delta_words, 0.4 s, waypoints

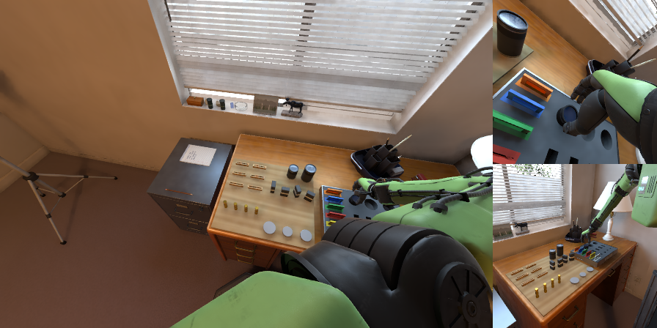R 499 711 375, 8 100 -5, 29 3 96, 51, tips 15 14 125, 24 80 126, 7 79 126, -10 40 61. Base. Head -28 52. Camera 812, 0 79 62, 100 0 0

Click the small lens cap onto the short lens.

R left 148 up 1 near 59 tipnear 4 ccw 17 tipright 7 open 4t500498500i499502500m500502500r500500504 B500500500 E501500
